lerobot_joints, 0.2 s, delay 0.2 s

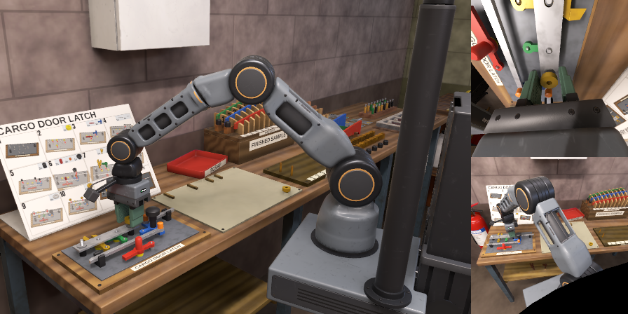R joints -19 42 84 1 54 -67, 558 176 56, -1 1 -100, 100 -8 -1, 33. Torso joints 510. Base. Camera -83 941 562, 40 -86 -33, -90 -43 3
{"j1.pos": -19.3, "j2.pos": 42.3, "j3.pos": 84.2, "j4.pos": 0.6, "j5.pos": 53.7, "j6.pos": -66.6, "grip.pos": 35, "t1.pos": 509.9, "forward.pos": 0.0, "left.pos": 0.0, "turn_left.pos": 0.0}

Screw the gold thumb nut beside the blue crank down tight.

{"j1.pos": -19.4, "j2.pos": 42.5, "j3.pos": 84.0, "j4.pos": 0.4, "j5.pos": 53.9, "j6.pos": -119.4, "grip.pos": 35, "t1.pos": 509.9, "forward.pos": 0.0, "left.pos": 0.0, "turn_left.pos": 0.0}
